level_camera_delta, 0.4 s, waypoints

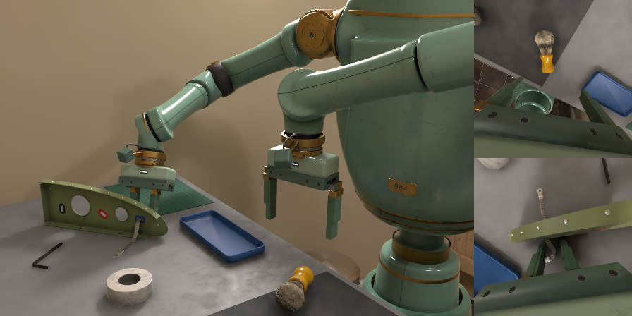R -205 449 985, -11 91 -41, -97 -1 24, 30. L 105 351 776, 0 100 0, -76 0 65, 110. Base. Camera 465, 0 30 96, 100 0 0

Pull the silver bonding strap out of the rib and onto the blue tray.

R500499500500500500473 L500500500 B500500500
